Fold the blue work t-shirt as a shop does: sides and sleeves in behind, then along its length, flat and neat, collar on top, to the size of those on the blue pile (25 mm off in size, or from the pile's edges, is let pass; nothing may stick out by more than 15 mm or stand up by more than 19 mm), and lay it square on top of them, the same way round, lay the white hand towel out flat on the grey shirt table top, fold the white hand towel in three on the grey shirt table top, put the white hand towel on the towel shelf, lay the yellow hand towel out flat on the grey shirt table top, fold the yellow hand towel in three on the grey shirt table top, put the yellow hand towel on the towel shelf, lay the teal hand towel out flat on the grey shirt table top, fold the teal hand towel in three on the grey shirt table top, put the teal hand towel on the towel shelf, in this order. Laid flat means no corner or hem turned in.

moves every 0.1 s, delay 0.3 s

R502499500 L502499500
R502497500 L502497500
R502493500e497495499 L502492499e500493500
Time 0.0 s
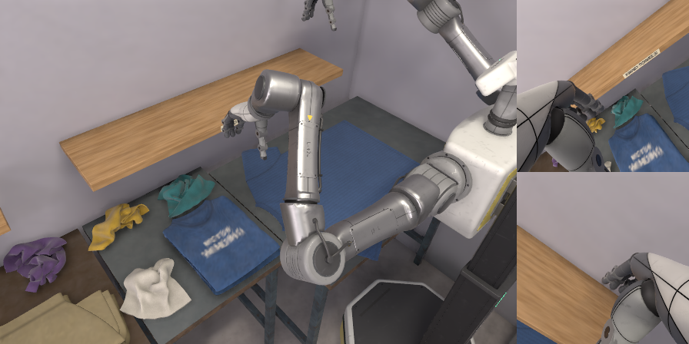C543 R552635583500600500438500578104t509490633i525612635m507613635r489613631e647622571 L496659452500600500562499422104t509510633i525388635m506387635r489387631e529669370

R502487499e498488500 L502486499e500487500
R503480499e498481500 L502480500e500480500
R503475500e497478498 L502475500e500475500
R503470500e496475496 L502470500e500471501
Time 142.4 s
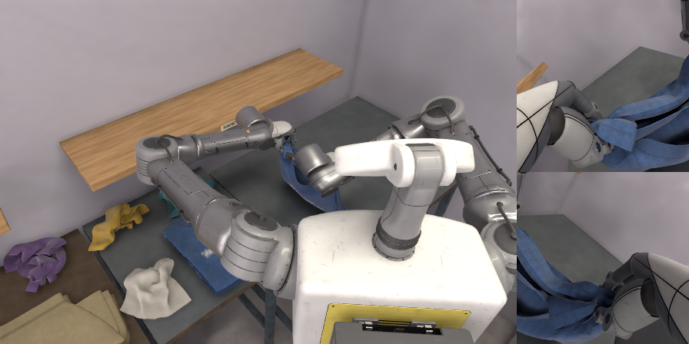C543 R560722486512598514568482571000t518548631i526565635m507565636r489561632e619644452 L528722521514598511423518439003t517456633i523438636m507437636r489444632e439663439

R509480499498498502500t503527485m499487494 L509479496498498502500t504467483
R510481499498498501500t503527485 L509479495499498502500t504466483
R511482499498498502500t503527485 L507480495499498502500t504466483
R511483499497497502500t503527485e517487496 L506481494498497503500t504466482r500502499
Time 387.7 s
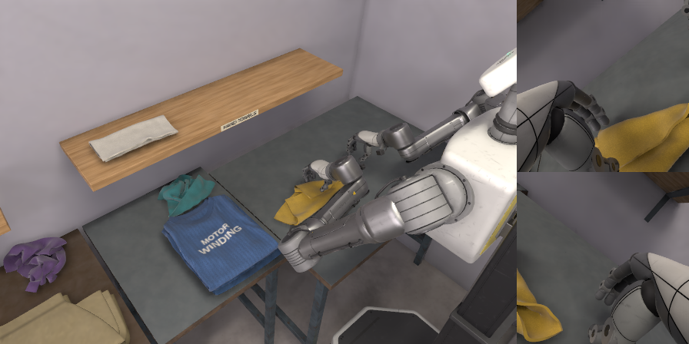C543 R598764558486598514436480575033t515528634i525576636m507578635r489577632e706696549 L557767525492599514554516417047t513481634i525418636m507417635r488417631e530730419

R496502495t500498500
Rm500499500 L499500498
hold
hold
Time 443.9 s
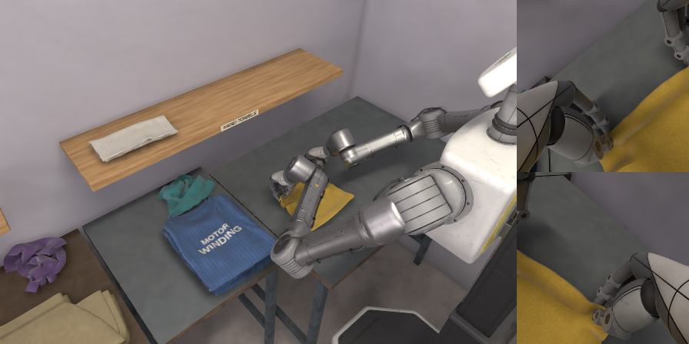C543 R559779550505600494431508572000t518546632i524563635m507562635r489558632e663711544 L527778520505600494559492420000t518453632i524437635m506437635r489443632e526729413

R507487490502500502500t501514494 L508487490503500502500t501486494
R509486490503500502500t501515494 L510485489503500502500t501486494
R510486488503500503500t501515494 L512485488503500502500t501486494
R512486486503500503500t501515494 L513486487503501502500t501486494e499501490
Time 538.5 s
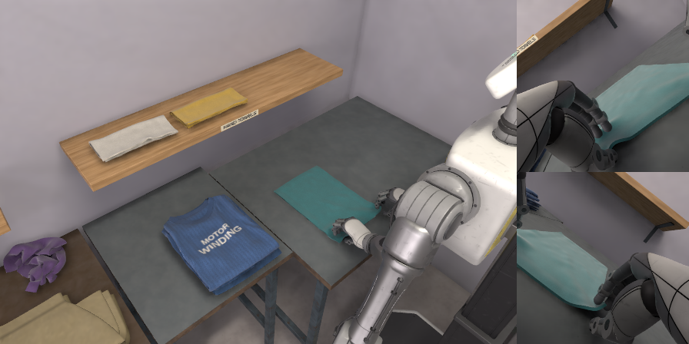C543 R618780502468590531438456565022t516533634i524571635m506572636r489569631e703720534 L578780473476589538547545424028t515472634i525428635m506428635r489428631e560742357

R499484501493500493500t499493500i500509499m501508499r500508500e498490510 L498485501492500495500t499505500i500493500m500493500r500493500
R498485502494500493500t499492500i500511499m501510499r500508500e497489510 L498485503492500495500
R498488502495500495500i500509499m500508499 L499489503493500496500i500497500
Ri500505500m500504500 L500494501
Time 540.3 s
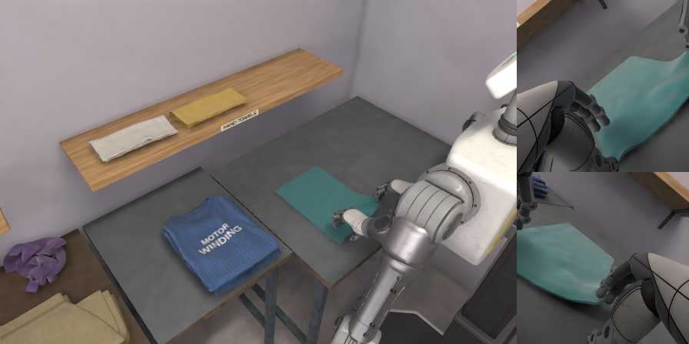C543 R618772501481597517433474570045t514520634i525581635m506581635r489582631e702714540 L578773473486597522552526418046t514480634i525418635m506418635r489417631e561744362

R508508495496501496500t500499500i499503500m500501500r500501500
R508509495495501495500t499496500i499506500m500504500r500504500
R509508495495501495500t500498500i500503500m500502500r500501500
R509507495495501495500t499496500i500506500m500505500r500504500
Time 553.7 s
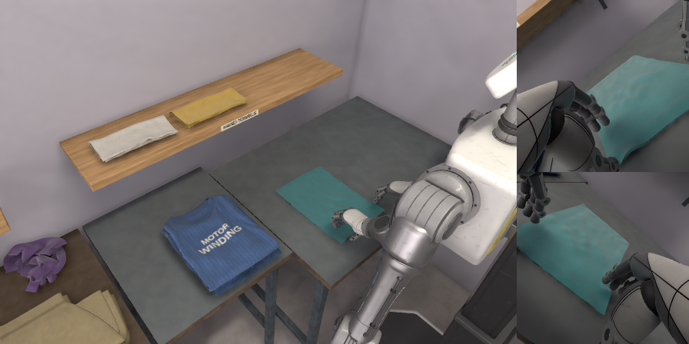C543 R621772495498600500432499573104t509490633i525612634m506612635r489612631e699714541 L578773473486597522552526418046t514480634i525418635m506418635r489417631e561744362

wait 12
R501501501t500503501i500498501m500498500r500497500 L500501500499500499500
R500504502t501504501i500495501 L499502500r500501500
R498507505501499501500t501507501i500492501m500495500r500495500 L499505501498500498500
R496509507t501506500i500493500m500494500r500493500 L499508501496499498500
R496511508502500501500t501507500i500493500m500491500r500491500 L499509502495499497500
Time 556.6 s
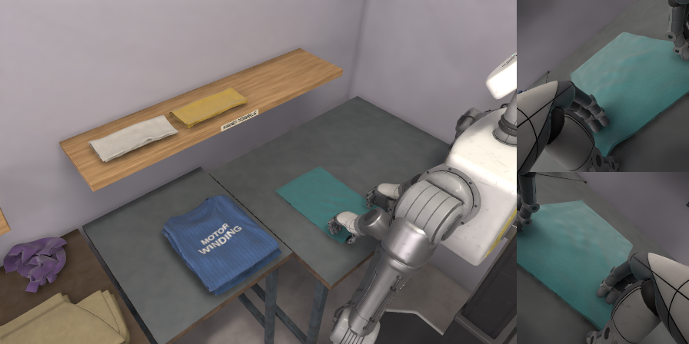C543 R614783504495600504431493572047t513518634i525581636m506581635r489581631e697712542 L578783475497600506556507417044t514479634i525419635m506419635r489418631e562747369

Rt499494501i501504501m501502500r500504500
Ri501509502m501504501
Rt498486502i501510501m500505501
hold
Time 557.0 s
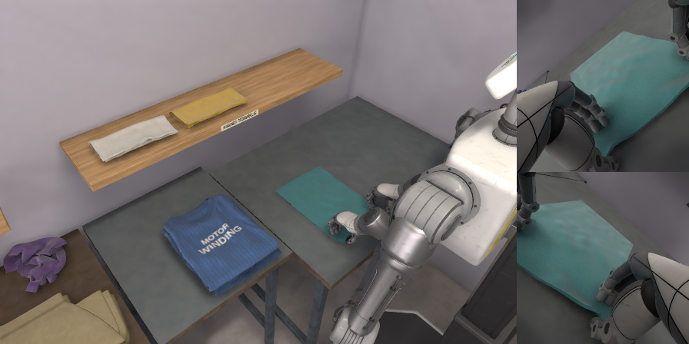C543 R614783504495600504431493572027t516533632i524573634m506577635r489577631e697713542 L578783475497600506556507417044t514479634i525419635m506419635r489418631e562747369

Rt499494500i500504500m500503500 Lt500500501
Rt499495501i500499500
Rt500500501i500496500m500498500r500498500 L500504500t500498500i500502500m500502500r500502500e497499500
R499501501t500502500i500498500m500499500r500496500 Lt500495499i500504500r500506500
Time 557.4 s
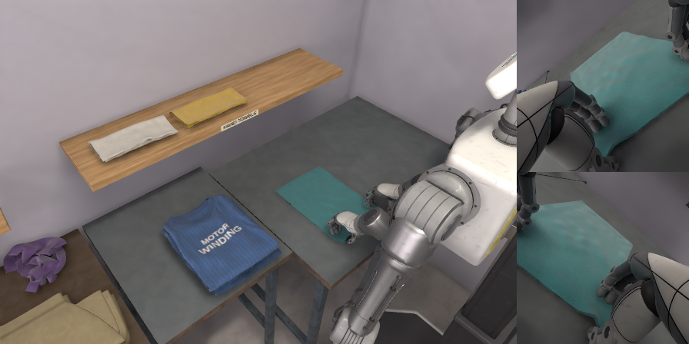C543 R614783504495600504431493572044t514522634i525583635m506582635r489581631e697713542 L578783475497600506556507417044t514479634i525419635m506419635r489418631e562747369

R499501501501500501500t501509499i499496500m500497500 L500505501t501488498i500507499m500503499r500506500
R498501502t501518497i499492499m500495499r500497500 L500504502502500502500t502480496i499510498m500505499
R498501501501500501500t501516497m500495499 L500503503t501481496r500502500
R499501502501500501500t501518495i499489498m500492499r500496500 L499502502t501482495i499509498m500506499r500503500
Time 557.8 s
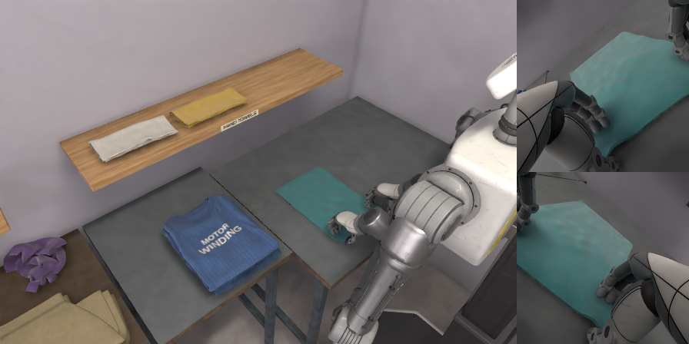C543 R613783505494600505431493572041t514523634i525580635m507580635r489578631e697712542 L578783475497600506556506417040t514479634i525423635m506421635r489424631e561747370

R500500501t500513496i500490498m500493499r500495500 L499500501502500501500t500489497i500508498m500506499r500505500
R500500501501500501500t500510497i500492498m500493499r500495500 L499501500t499492498i500507498
R499500501501500501500t499507498i500494498m500494499r500496500 L499501500501500501500t499494499i500506499m500505500r500504500
R499500501501500501500t499505499i500495499r500496500e497498502 L499500500501500501500t499494499m500505500r500504500
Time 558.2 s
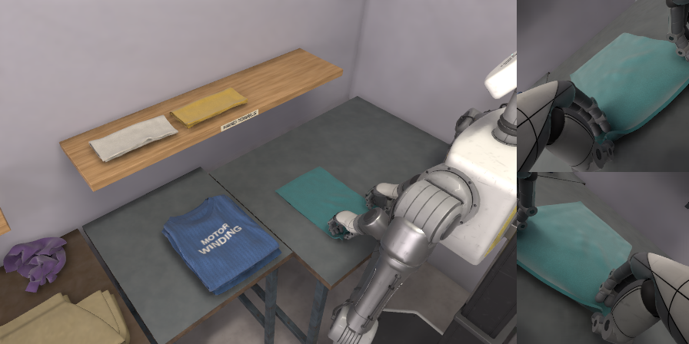C543 R613783506493600506431491572010t518545629i524569634m507573634r489573631e697713542 L577783477495600508556509417009t518456629i524433633m506428634r489428631e561747370

R498500501501500501500t499506498i499495499m500496500r500497500 L499500500t499493498i499505499m500506499
R498500501502500501500t499506498i499494499r500497500 L499501501502500501500t500492498i499506499m500506499r500504500
R499500501502500501500t499508498i499494499m500497500r500497500 L498501501t500491497m500506499
R499500501502500502500t500509497i500493498m500497499 L498501501502500501500t500490497i500506499m500506499r500503500
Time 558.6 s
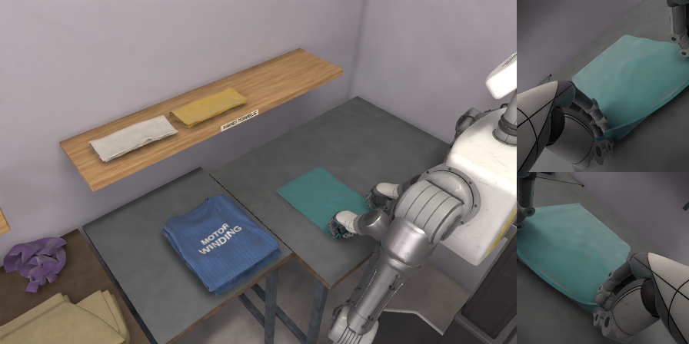C543 R612783506492599507431489572004t518547630i524566633m507567633r489568631e696712543 L577783477494599509555511417006t518456630i524437633m506430634r489433632e561747370

R499500502502500502500t500510497i500492498m500497499r500498500 L498501501502500501500t500489496i500506498m500506499r500502500
R498501501502500502500t500510496m500497499r500498500 L498501500502500502500t500488496i499507498m500506499r500502500
R498500501502500502500t500510496i499491497r500498500 L498502500503500502500t500487495m500506498r500502500
R499500501503500503500t500510496m500497500r500498500 L498502501503500502500t500487495i499507498m500506498
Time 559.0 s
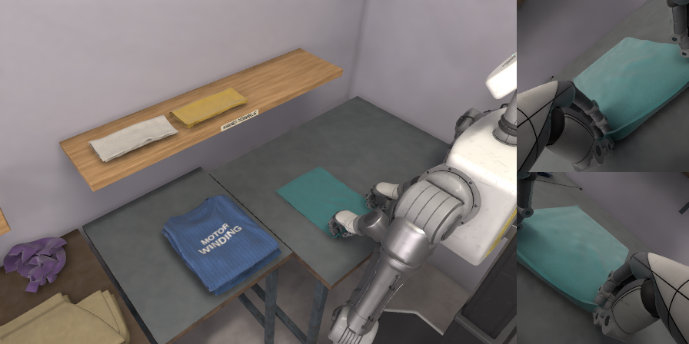C543 R611783507490599510432486572001t518548630i525565634m507564633r489565631e696713542 L576783478492599512555514418004t518456631i524439633m506433634r489436632e561747370

R499501501503500503500t500510496i498490497 L498502501504500502500t501487495m500506498r500502500
R499501501504500504500t500510496 L498502501505499503500t501486495
R499500501504500504500t500511496r500499500 L498502500504500503500t501486495i499508497m500506498
R499500500503500503500t500511496i499489497m499498500r500498500 L499502501503500503500t501486495
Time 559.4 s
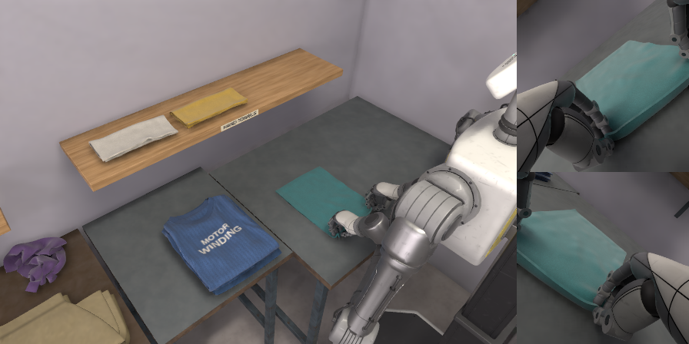C543 R611783508486598513432481571000t518548630i525565634m507561633r489563631e697714541 L576783479490598516555519419004t518456632i524439634m506434634r489438632e561746368

R499500500502500502500t500512495 L499502501503500502500t501486494m500507498
Rt500512495m500497499 Lt501486494
R499499500t500513495i498488496r500499500 L499500500t501486495
R499496500t501513495 L499497501t501486495r500501500
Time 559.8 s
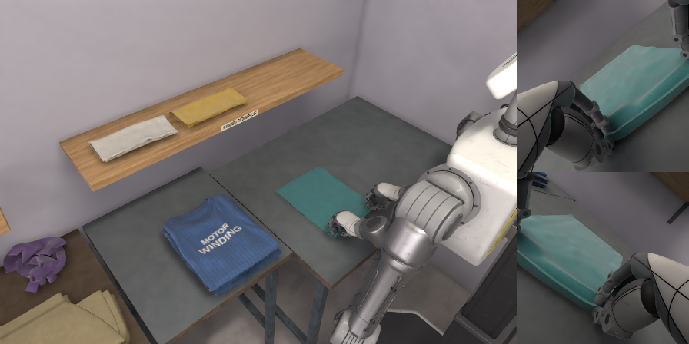C543 R610783508482597517433475570000t518548631i525565635m506560634r489561631e698715540 L575783479486597521554525420003t518456632i524439634m506435634r489439632e562746367

R498492501t501513495m500498499r500499500 L498493502t501486495i499509497e496499505
R498488502t501513495i498487496 L498487503t501486494i499510497m500504499r500502500e495499507
R498488502t501513495m500498500r500499500 L499487502t501486494
Rt501513494 Lt501485494
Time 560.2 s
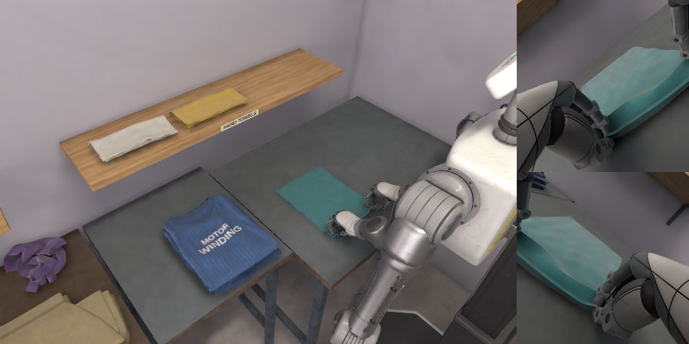C543 R610782509482597517433475570000t518549631i525565635m506559633r489560631e698715540 L575782480486597521554526420001t518455632i524438634m506438633r489440632e561746367

R500497499t501514494i498486495m500498500r500498500 Lt501485494i499510496m500505499
Rt501514494 Lt501485494
Rt501514494 Lt501484494i498511496r500501500
Rt501514494m500498499 Lt501484493
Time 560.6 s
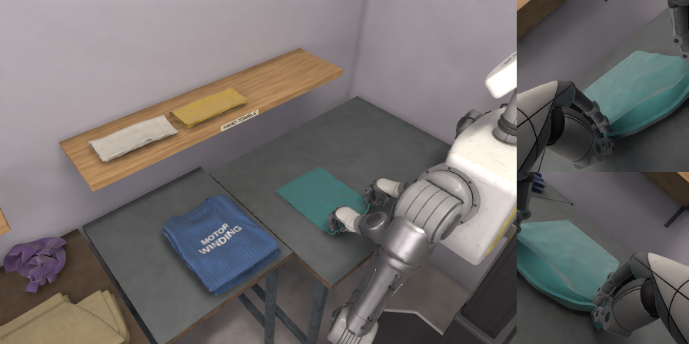C543 R609779510482597517433475570000t518549632i525565636m506557633r489559631e697713541 L574779481486597522554526420000t518455632i525439635m506439634r489442632e560746369

Rt501514494 Lt501484493
Rt501514494 Lt501484493m500505498
Rt501514494 Lt501484493
Rt501514494i498485495 Lt501484493r499501500
Rt501515494 Lt501484493
Rt501515494 Lt501484493
Rt501515494r500499500 Lt501484493
Rt501515493m500498500 Lt501484493
Rt501515493i497485495 Lt501484493
Rt501515493 Lt501484493
Rt501516493r499499500 Lt501484493
Rt501516493i496484494m500498499 Lt501484493
Rt501516493r500499500 Lt501484493
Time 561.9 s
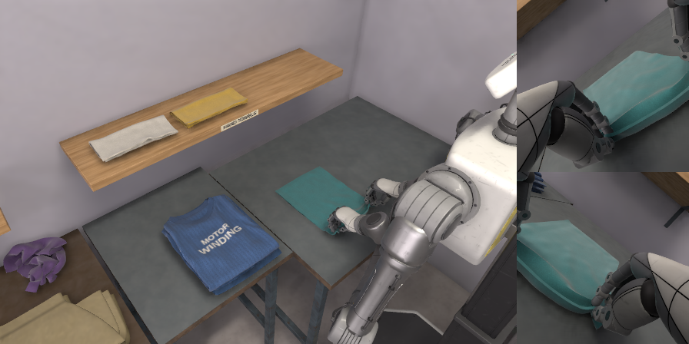C543 R609778509482597517433475570000t519549632i526564636m507556633r489556631e697713541 L574779481486597522554526420000t518455632i524439635m506439634r488443632e560746369

Rt501516493i497484494 Lt501484493
Rt501515493 Lt501484493
Rt501515493 Lt501484493
Rt501516493 Lt501484493
Rt501516493 Lt501484493
Rt501516493 Lt501484493
Rt501516493 Lt501484493
R500498499t501516493m499497499 L500498499t501484493
R500496499t501516493e496497503 L500496499t501484493
R500492499499500499500t501516493 L499493499499500500500t501484493
R499489499t501516493r500499500 L498490499498500499500t501484493
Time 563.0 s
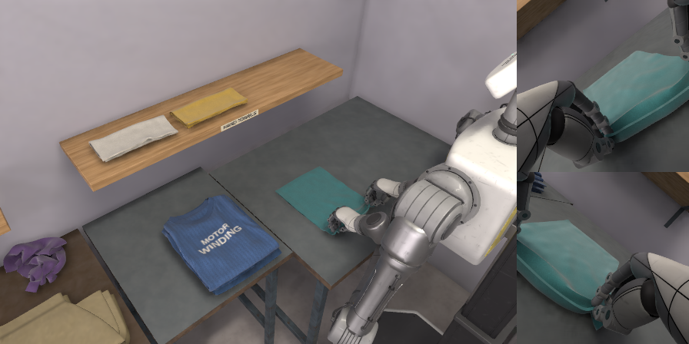C543 R609778509482597517433475570000t519550632i526564636m507556633r489555631e697713541 L574779481486597522554526420000t518455632i524439635m506439634r488443632e560746369

R498485499499500498500t501516493 L498487500t501484493
R497483500499500498500t501516493 L498484501498500499500t501484493
R495481503497500497500t501516493 L496482503497500498500t501484493
R492482506496500496500t501516493e491485512 L493481506495500497500t501484493
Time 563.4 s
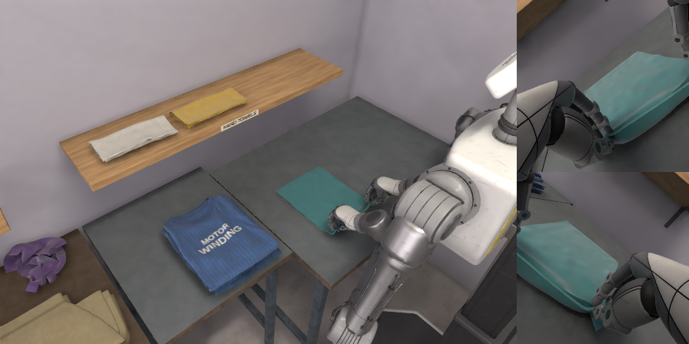C543 R609775509483597516433476570000t519550632i526564636m506554633r489555631e696712543 L574776481487597520554524420000t518455632i524439635m506439634r488443632e560746370

R489483511496500496500t501516493i496483494e489482514 L490482510495500497500t501484493
R487484514496500496500t501516493 L489483512495500496500t501483493
R487487515495500495500t501516493 L487485514494500496500t501483493i499511496e488499528
R487488515495500494500t501516493m500498499 L486488515493500496500t501483493e486498530
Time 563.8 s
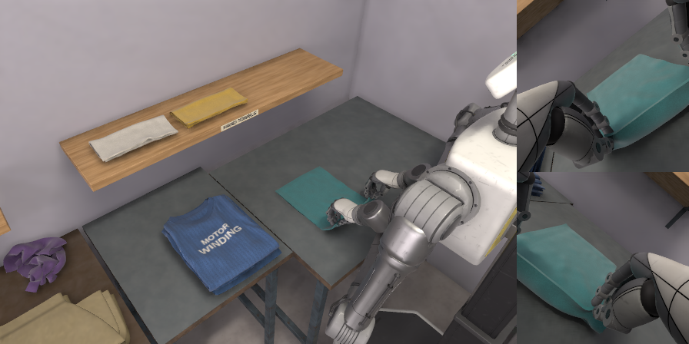C543 R606768511487598512432482571000t519551632i526564636m506554633r489554631e693706547 L572769483490598515555518418000t518455632i524439635m506439634r488443632e558747376

R486491515495500494500t501516493r500499500 L486490516494500496500t501483493e487497530
R486493516495500495500t501516493 L486492517494500496500t501483493i498511496
R485495517495500495500t501516492 L486495518494500496500t501483493m500505498
R486498518495500495500t501516492m500497499e489481510 L486499518494500496500t501483493
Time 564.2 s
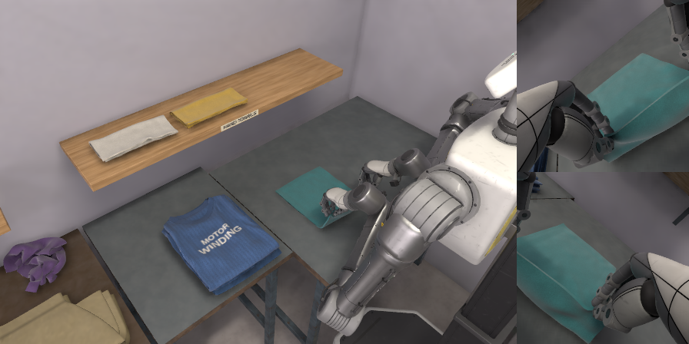C543 R601764517494600505431493572000t519551632i526564636m506554633r489554631e689699552 L567764488496600506556508417000t518455633i525440635m506439634r488443632e553746387

R486502517495500496500t501514493 L486503517494500496500t501482493i498511496
R486505517495500496500t501514494 L485506516495500496500t501482493
R486507516495500496500t501514494 L485508515495500496500t501482493r500501500
R487508515496500496500t501514494r500502500 L486509515495500497500t502482492i498512495m500506498
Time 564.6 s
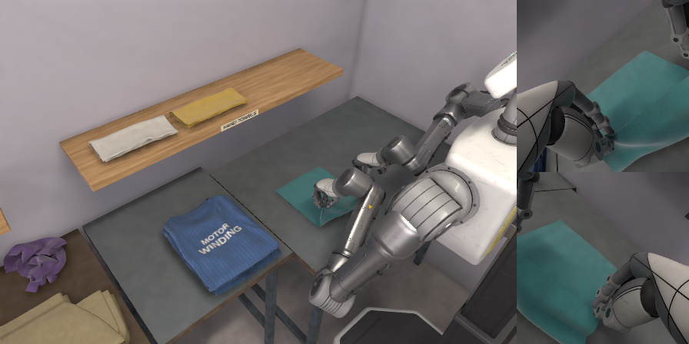C543 R596763525502600497431503572000t519553632i525561636m506554633r489553631e685692556 L561763496502600498556497417000t518456633i525440635m506440634r488443632e550744398

R487510514496500496500t501514493 L488510514496500497500t502482492
R488513513496500496500t501514493 L490512513496499497500t502482492
R489515511496500496500t501514493e485497501 L491515512496499497500t502482492
R490516510497500496500t501514494 L492517510496500497500t502482492
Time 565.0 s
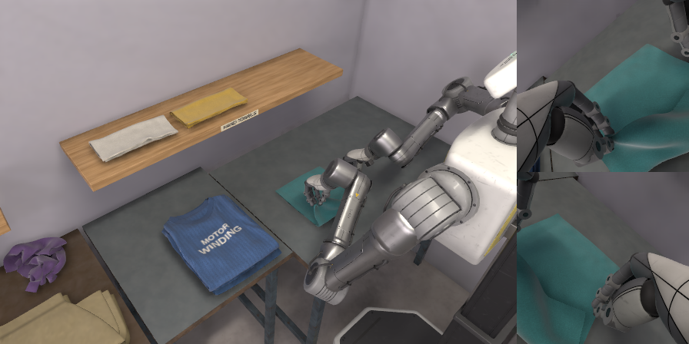C543 R590766531508599490431512572000t519553632i525561636m506554633r489554631e681689557 L555767502507599490555487418000t518455633i525441635m506440634r488444632e548742405

R492517508497500497500t501514494 L493517508497501498500t502481492
R495517504498500498500t501514494 L494516505498500498500t502481492
R497514502498500499500t501514493 L495514502498500499500t502481492e496498504
R498511501499500499500t501514493i498485495 L497511501499500499500t502481492
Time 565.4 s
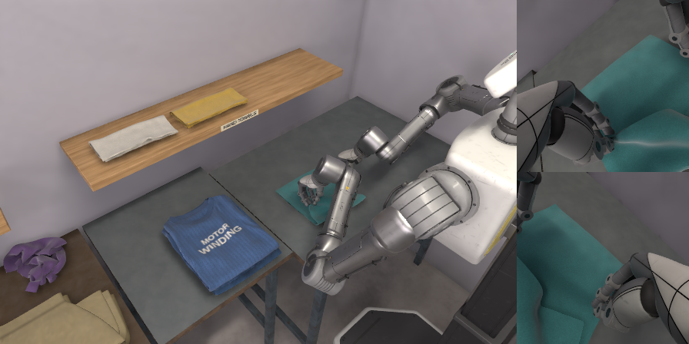C543 R586773536514598485432521571000t519553632i525561636m506554633r489555631e675689557 L552774507512598483555479419000t518456633i525441635m506440634r488444632e547741410

R499508499t501514493 L498507500t502481492
R499504498500500499500t501514493i497485494 L499504499500500499500t502481492
R500501498t501514493 Lt502481492
Rt501515493m500497499 Lt502481492
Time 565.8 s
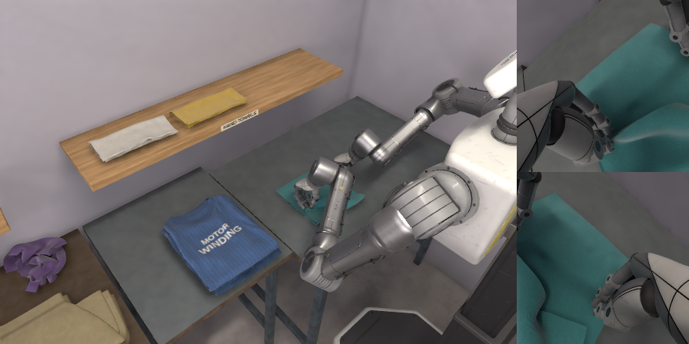C543 R585779537516597482433524570000t519553632i526561636m506554633r489555631e673692556 L550780509514597480554476419000t518456633i525441635m506440634r488444632e547741411

Rt501515493 Lt502481492
Rt501515493 Lt502481492
Rt501515493 Lt502481492
R500498499t500509496i498488496m500499500r500501500 L500497498t502481492
R500496499500500501500t499499500i499493498m501502501r500502500 L501494498501500501500t502481492
